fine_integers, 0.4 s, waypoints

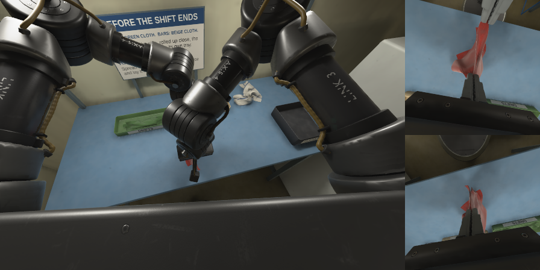R 339 16 180, 23 5 -97, -18 98 1, 2. L 457 36 179, -7 -1 -100, -17 98 0, 2. Base. Head -3 57. Camera 120 -3 671, 54 -3 -84, -5 -100 0
33904,1560,17994,-2534,28906,441,195,45747,3587,17893,2664,-30622,114,208,0,0,0,-507,10013

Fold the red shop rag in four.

33939,1516,19687,-2541,28916,426,0,45794,3664,19573,2666,-30616,83,0,4,0,-1,-516,10013
